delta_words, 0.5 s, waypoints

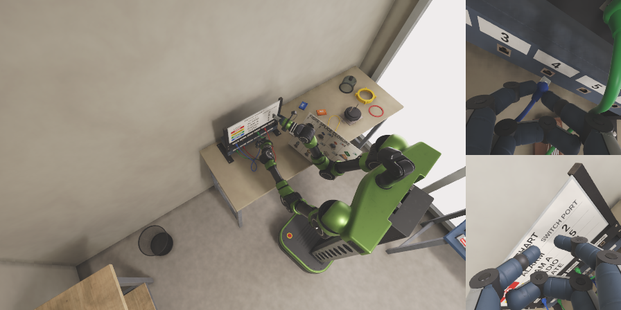R 205 1281 899, -46 42 78, 76 65 9, 0, tips 0 -12 146, 12 21 146, -12 -22 98. L 127 1632 916, -32 69 65, 66 -32 68, 0, tips 0 6 144, 12 -16 146, -12 22 97. Base. Camera 2552, -4 89 45, 100 5 0

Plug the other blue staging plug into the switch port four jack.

R right 0t500500500i500500500m500500499 L left 5 away 8t500485493i500522491m500500500 B500500500
